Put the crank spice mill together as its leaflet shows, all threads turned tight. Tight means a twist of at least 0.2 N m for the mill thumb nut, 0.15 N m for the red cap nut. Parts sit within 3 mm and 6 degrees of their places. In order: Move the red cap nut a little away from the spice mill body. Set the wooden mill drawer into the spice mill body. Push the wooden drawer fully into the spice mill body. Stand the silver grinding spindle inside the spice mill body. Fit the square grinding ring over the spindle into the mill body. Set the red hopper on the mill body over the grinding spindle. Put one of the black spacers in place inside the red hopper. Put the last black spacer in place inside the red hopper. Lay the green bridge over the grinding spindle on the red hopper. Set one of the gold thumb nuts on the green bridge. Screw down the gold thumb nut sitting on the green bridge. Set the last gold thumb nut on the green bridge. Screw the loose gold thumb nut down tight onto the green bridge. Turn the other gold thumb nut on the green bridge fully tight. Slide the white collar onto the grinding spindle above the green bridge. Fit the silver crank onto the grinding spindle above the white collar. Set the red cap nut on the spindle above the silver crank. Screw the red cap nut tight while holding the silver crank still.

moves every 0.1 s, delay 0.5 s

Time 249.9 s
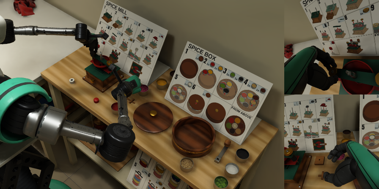C546 R484775528461573556582500557034t515522624i524571626m507571625r490540566l479539559e483718405 L444770579500600500490500400017t514471624i523439625m505438625r490459560l479460555e356718550

L499499501500510500500t506462482r499499499l500499499
L499499501500510500500
L500499501500510500500
L500499501500510500500t503462482i497521491r500499499l500500499
L500499501500510500500
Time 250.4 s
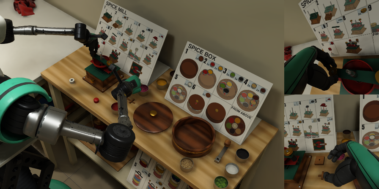C546 R484775528461573556582500557034t515522624i524571626m507571625r490540566l479539559e483718405 L444770579500600500484500401017t515471624i523439626m505439625r490459557l478459552e354717550

L500499501500511499500t501462482m501515493
L500499500500511499500
L500499500500510500500t499463482m501514493
L501499500500510500500
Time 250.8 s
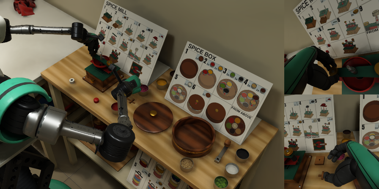C546 R484775528461573556582499557034t515522624i524571626m507571625r490540566l479539559e483718405 L444770579499600500471500404017t518471624i523439626m504440624r490458557l478458552e350717551

Lt496463482
hold
Lt493463483m499513494
hold
